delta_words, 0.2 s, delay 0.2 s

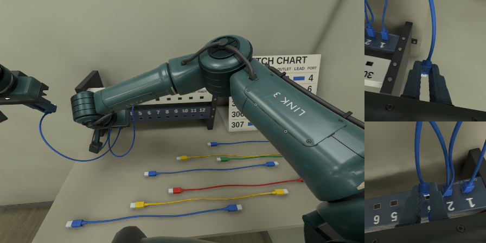R -222 351 413, -6 77 63, -99 0 -10, 13. L -392 247 367, -4 85 53, -100 0 -7, 13. Base. Head -17 39. Camera 445, 0 63 78, 100 0 0

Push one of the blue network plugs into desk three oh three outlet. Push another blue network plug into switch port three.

R left 2 away 15 tipaway 0 close 6 L right 0 close 6 B500500500
